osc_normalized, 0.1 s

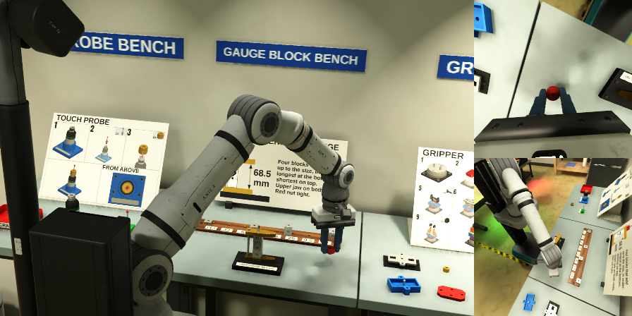R 576 -345 54, 0 1 -100, -49 87 0, 27. Camera -891 -437 847, 91 23 -35, 25 -97 3

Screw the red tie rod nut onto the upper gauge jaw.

[-0.019, 0.068, 0.093, 0.000, -0.002, 0.282, 0.99]
